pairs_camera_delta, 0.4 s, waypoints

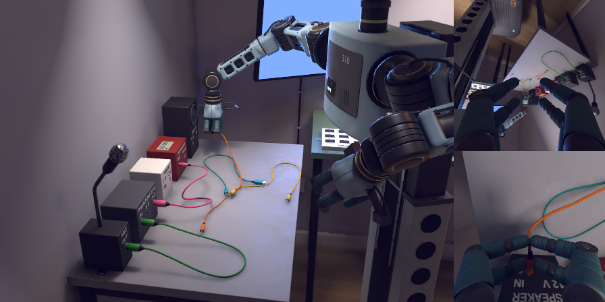R -49 -53 1725, 1 92 39, -12 39 -91, 0, tips 19 -7 108, 19 8 108, -19 11 108, -19 -11 108. L 196 82 843, -21 43 88, -94 15 -29, 31, tips 19 24 131, 19 -23 131, -19 -23 131, -19 24 131. Base. Camera 717, -2 -91 -41

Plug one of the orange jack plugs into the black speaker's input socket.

R: position x=-1 y=+18 z=+23 rotation rx=+0.8 ry=+0.5 rz=+0.7 thumb thumb_x=+0 thumb_y=+6 thumb_z=-5 index index_x=+0 index_y=-10 index_z=-8 middle middle_x=+0 middle_y=-10 middle_z=-7 ring ring_x=+0 ring_y=+10 ring_z=-7 | L: position x=+0 y=+0 z=+0 grip=-1 thumb thumb_x=+0 thumb_y=+0 thumb_z=+0 index index_x=+0 index_y=-1 index_z=+0 middle middle_x=+0 middle_y=-1 middle_z=+0 ring ring_x=+0 ring_y=+1 ring_z=+0 | base forward=+0 left=+0 turn_left=+0.0
